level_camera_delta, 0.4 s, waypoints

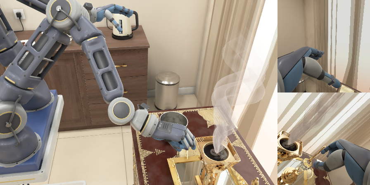R 134 522 473, 51 86 -6, 81 -50 -30, 18, tips 12 18 105, 13 61 105, 5 37 62, -8 34 55. L -53 293 905, 85 50 -16, -38 39 -84, 81, tips 13 10 103, 18 -89 104, 3 -89 105, -11 -90 102. Camera 833, 0 57 82, 100 0 0

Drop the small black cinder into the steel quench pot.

R607555549478481548499t500500500i500500500m500500500r501500500 L500500500500500500500
